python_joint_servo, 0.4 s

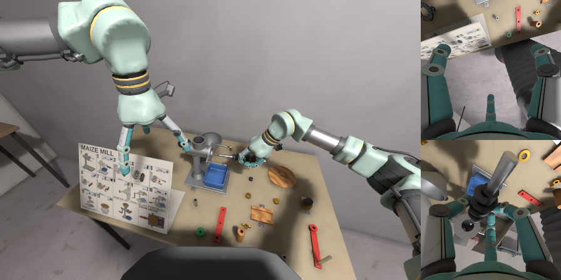R joints 73 41 -74 94 -116 85 40, 555 -137 973, 11 43 -90, -97 26 0, 29, tips 0 -45 149, 11 4 146, -9 5 146. L joints 124 37 -97 114 -97 112 -50, 399 146 1199, 0 0 -100, 0 -100 0, 142, tips 0 82 147, 71 -41 147, -71 -41 147. Torso joints 422. Base. Camera 112 0 1466, 76 1 -65, 1 -100 0
right.servo_j([1.275, 0.712, -1.293, 1.641, -2.029, 1.481, 0.697])
right.gripper.move(0.029)
right.move_thumb(0.000, -0.045, 0.149)
right.move_index(0.011, 0.004, 0.146)
right.move_middle(-0.009, 0.005, 0.146)
left.servo_j([2.157, 0.638, -1.690, 1.993, -1.686, 1.948, -0.871])
left.gripper.move(0.142)
left.move_thumb(0.000, 0.082, 0.147)
left.move_index(0.071, -0.041, 0.147)
left.move_middle(-0.071, -0.041, 0.147)
torso.move(0.422)
base.move(0.000, 0.000, 0.000)

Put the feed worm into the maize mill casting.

right.servo_j([1.265, 0.642, -1.279, 1.659, -2.092, 1.453, 0.854])
right.gripper.move(0.014)
right.move_thumb(0.000, -0.030, 0.147)
right.move_index(0.009, -0.004, 0.143)
right.move_middle(-0.007, -0.007, 0.141)
left.servo_j([2.157, 0.639, -1.690, 1.994, -1.686, 1.947, -0.872])
